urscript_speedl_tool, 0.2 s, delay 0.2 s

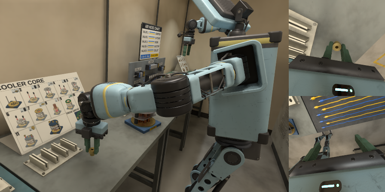R 329 87 1329, 0 100 0, 46 0 89, 110. L -169 436 568, 0 100 0, 97 0 -25, 26. Base. Camera 493, 3 32 95, 100 -9 0

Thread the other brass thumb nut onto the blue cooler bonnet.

speedl(in_tool([0.000, 0.000, 0.000, 0.00, 0.00, 0.00]), a=5) # right
rq_move(0) # right
speedl(in_tool([0.172, 0.058, -0.080, 0.01, 0.00, -0.69]), a=5) # left
rq_move(215) # left
set_base([0.000, 0.000, 0.00])
